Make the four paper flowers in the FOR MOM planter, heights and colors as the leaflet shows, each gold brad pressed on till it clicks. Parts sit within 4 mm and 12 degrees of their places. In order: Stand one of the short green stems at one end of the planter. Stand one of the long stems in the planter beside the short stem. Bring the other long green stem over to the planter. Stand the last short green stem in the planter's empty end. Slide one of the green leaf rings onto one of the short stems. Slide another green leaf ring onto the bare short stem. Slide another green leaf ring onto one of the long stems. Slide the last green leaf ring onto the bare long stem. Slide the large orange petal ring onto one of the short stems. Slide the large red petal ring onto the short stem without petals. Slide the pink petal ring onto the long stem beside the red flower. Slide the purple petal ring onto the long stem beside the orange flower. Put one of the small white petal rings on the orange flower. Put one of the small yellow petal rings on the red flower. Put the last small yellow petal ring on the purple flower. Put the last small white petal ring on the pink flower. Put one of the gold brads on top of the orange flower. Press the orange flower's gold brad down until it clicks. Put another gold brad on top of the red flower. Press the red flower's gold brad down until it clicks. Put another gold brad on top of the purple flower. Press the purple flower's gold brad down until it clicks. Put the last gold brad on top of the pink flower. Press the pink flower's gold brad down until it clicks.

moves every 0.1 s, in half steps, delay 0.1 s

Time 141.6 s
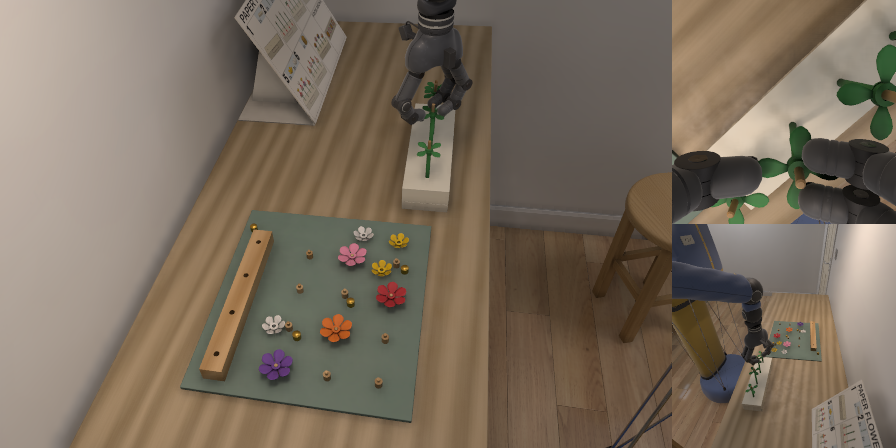C545 R536662488499600500584500555023t500475659i515520660m485520660e618530540

Rt500502500i500499500m500499500
Rt500495503i500507503m500507503
Rt500489505i500515506m500515506
Rt500486505i500518506m500518506
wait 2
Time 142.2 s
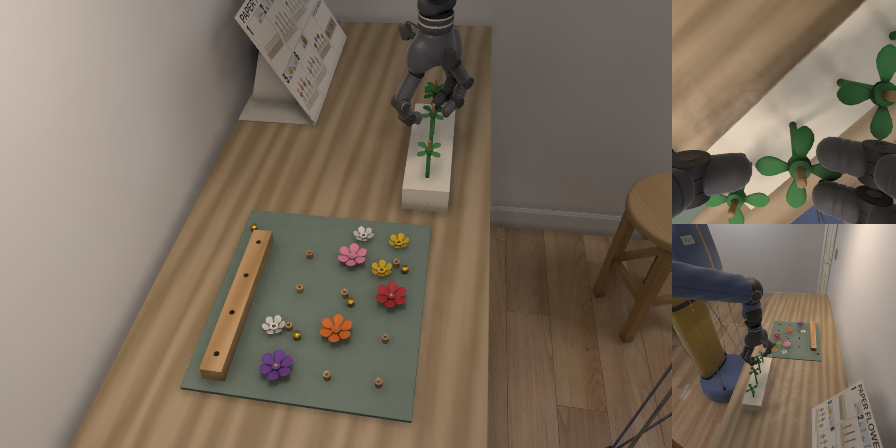C545 R536661488499600500584500555039t500468662i515529664m485529664e618530540

hold
hold
hold
hold
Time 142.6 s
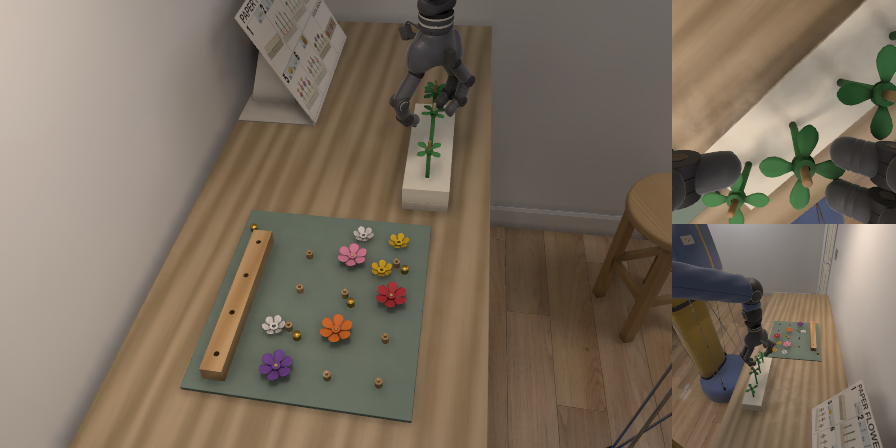C545 R536661488499600500584500555055t500461665i515538666m485539667e618530540

R498484493t500499501
R494464486
R486448464500504500500t500499501
R471446437500510500500
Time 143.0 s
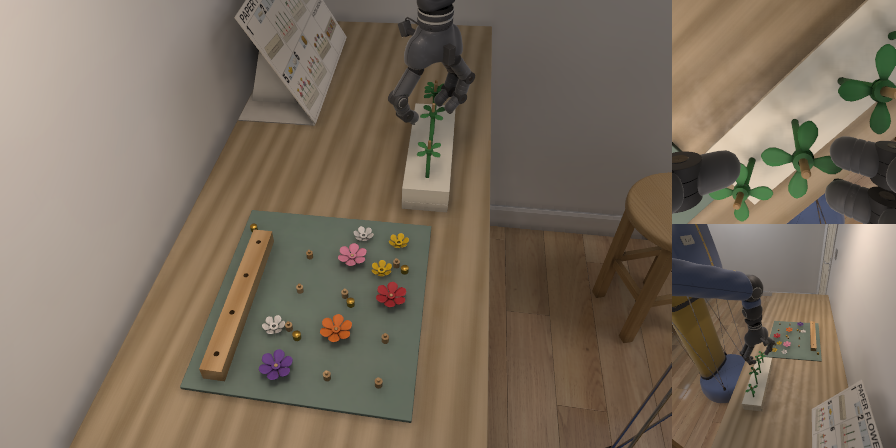C545 R535659487499600500584500555055t500460665i515539666m485539667e618529540

R461458415501514498500
R456480403501518498500e416498466
R455502401500522500500e413506461
R456518403500522500500e413516457
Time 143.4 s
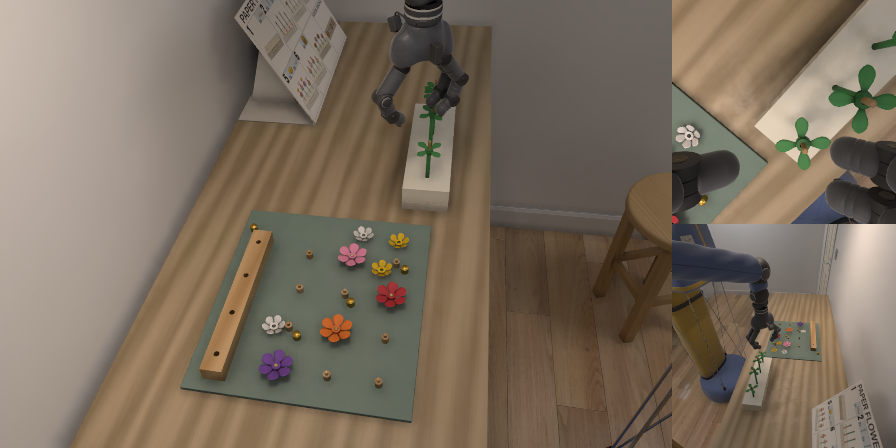C545 R527650470499600500589500546056t500460665i515539666m485539667e603526534

R459530406500524500500
R461538407500526500500
R461540407500526500500
R461542409499526502500
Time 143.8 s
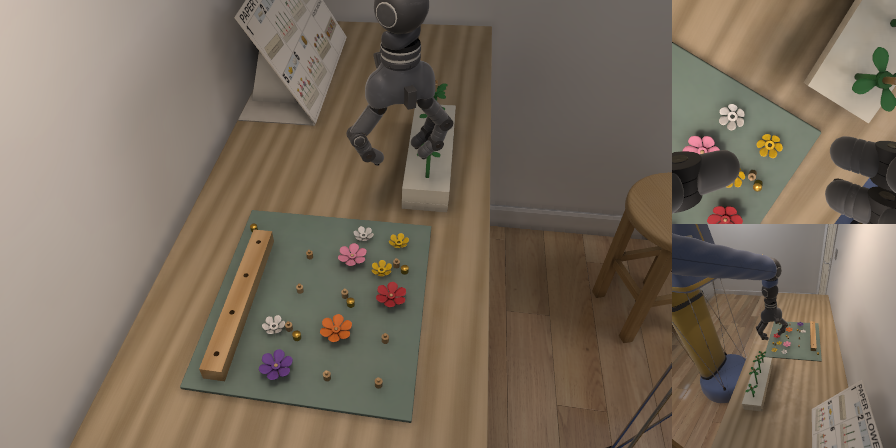C545 R517657449500600501596500528056t500460665i515539666m485539667e583531523

R461544409499526502500e431542444
R461544409499526502500e431542437
R460546411500524500500e437548437
R460546411499524502500e439550432
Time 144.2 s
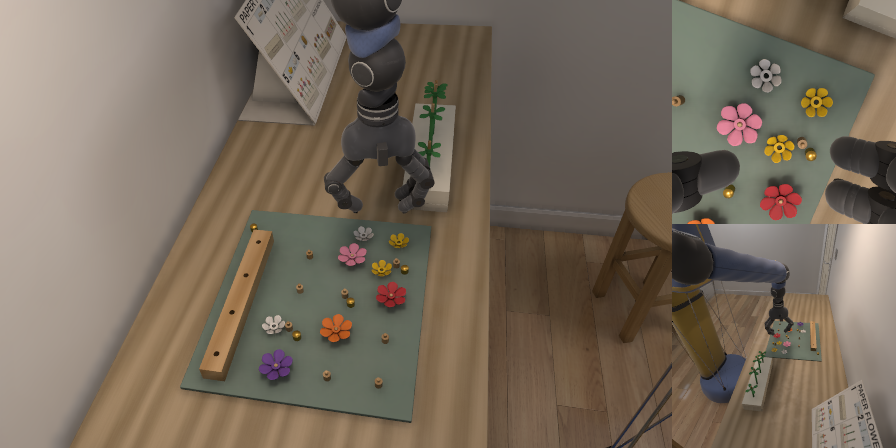C545 R508667429500600500600500507056t500460665i515539666m485539667e566541508

R460546411499522502500
R462544411499520502500
R462544411499518502500
R462544411501514502500
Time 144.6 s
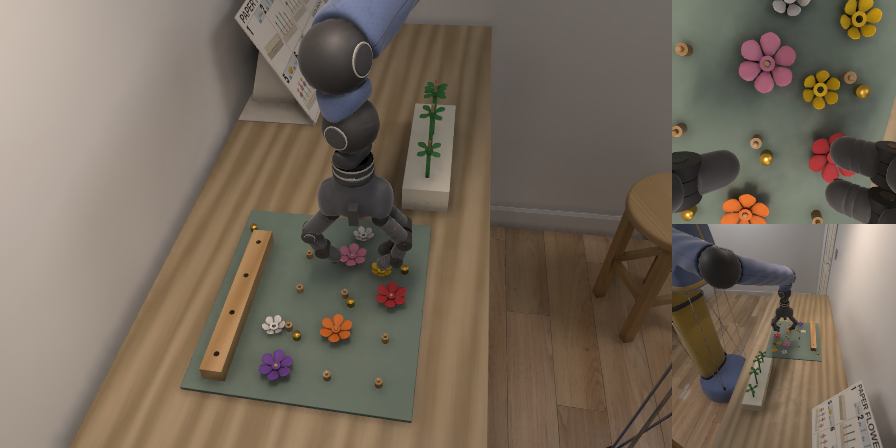C545 R499678409501600500600499490056t500460665i515539666m485539667e553551492

R465538421501510502500
R475530438
R485520460
R490508476
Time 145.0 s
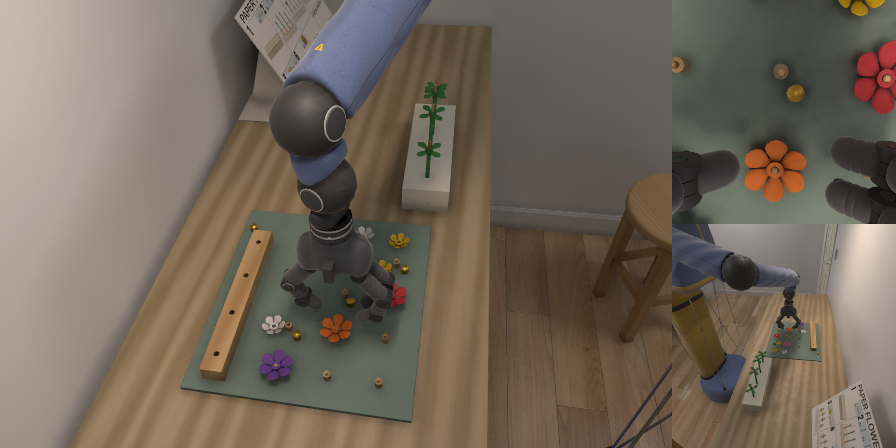C545 R491687393501600500598499482056t500460665i515539666m485539667e544560476

R495502488
hold
hold
hold
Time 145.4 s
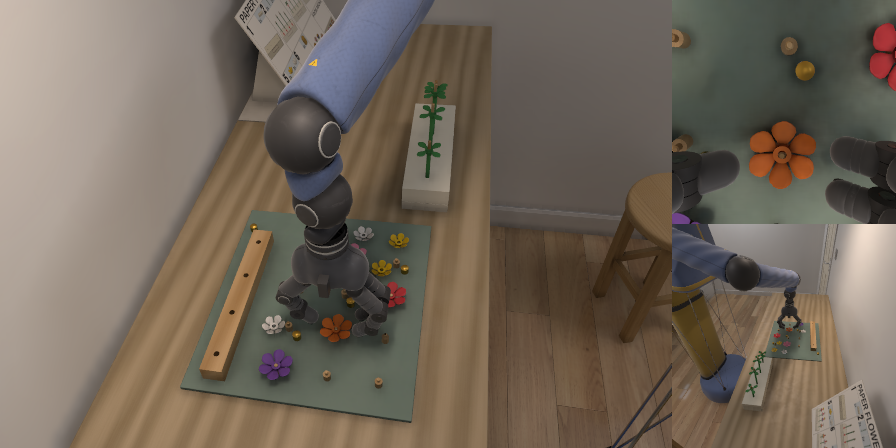C545 R490689390500600500598500482056t500460665i515539666m485539667e542562473

R499510496t500505494i500495493m500495493
R500522494t500505493e498510491
R502524494i500496495m500496495
R502518499500498500500i500496499m500496499
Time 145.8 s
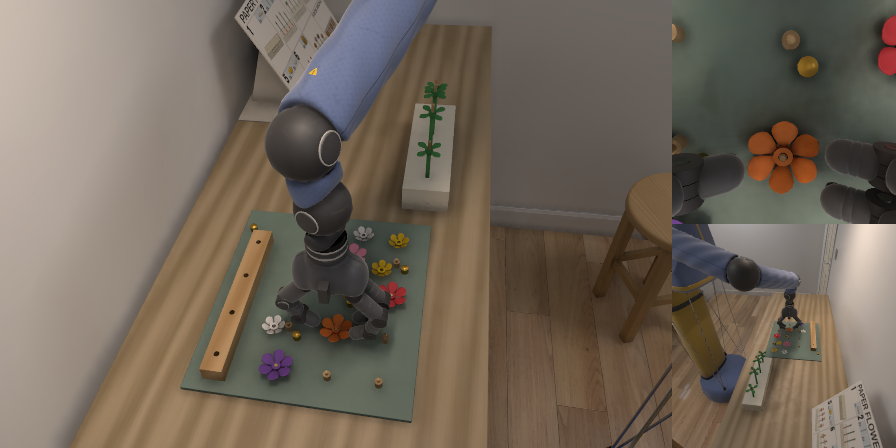C545 R489692389500600500598500482047t500465660i515534660m485534660e542563472

R502510499i500495500m500495500
R501502498t500501500i500495500m500495500
Rt500502500i500495500m500495500
Rt500503500i500495500m500495500
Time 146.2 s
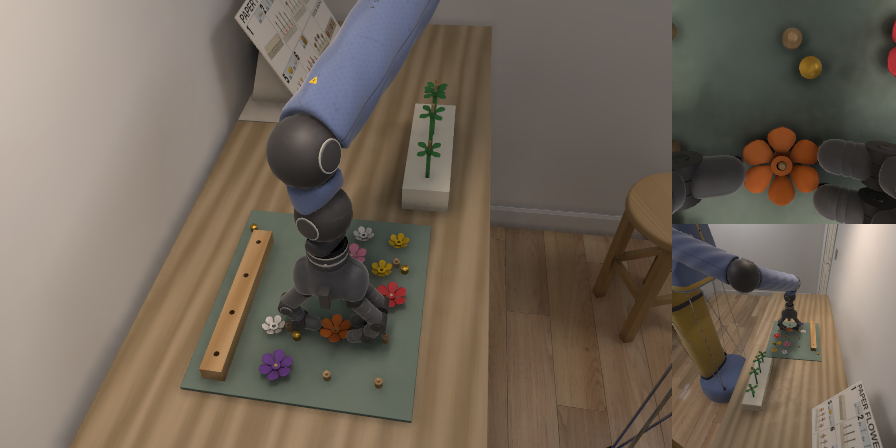C545 R489694389500600500599500483041t500465658i515529660m485529660e542564472

Rt500504500i500495500m500495500
Rt500501500i500500499m500495500
Ri500500499m500495500
R501498498m500495500
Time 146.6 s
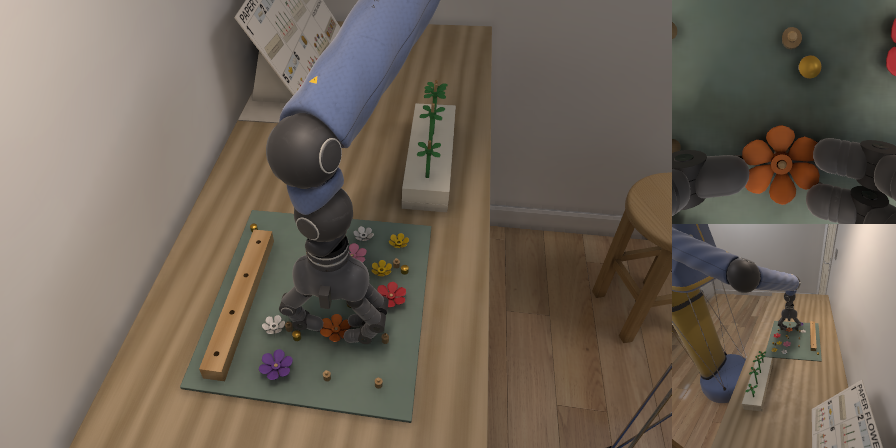C545 R490694389500600500599500483036t500467659i515527661m485525660e542564472

R500492500m500494500
R500484500m500494499
R500474500m500493498
R501468498m500492498
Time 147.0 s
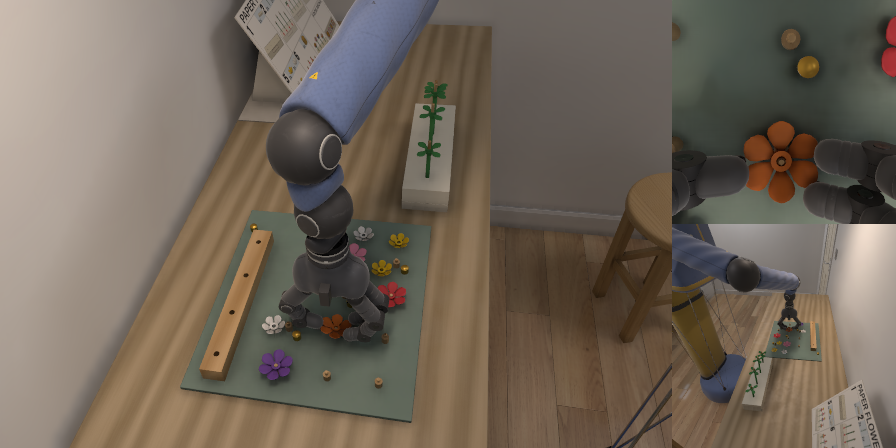C545 R490692389500600500599500483036t500467659i515527660m485523662e542564472

R501478498
Rm500495500
Rm500495500
Rm500495500
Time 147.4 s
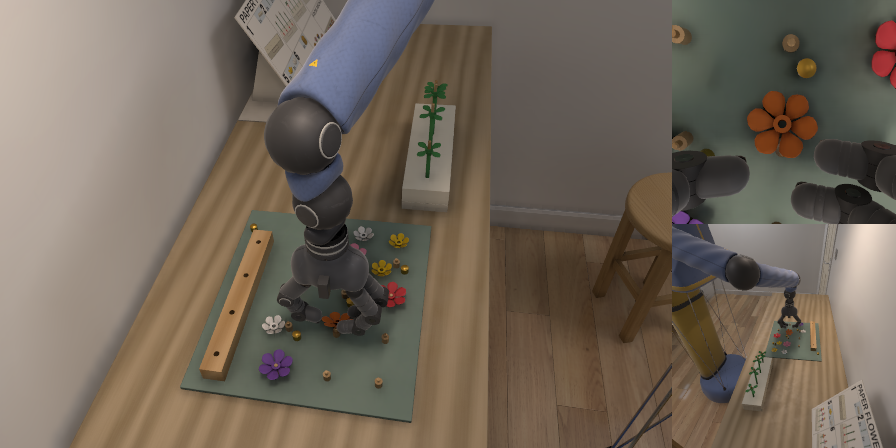C545 R489689389500600500599500483031t500467658i515527660m485515660e542561473

Rm500495500
Rt500496501m500495500
Rt500496502m500500499
R502498499t500499500i500498499m500499499
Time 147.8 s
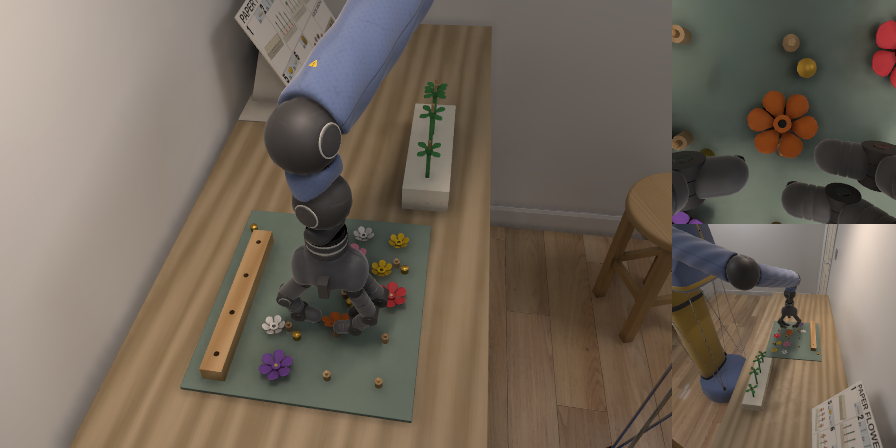C545 R489689389500600500599500483030t500466659i515527660m485509660e542561473

Ri500497500m500498500
Rt500503499i500495500
hold
Rt500502500i500496500
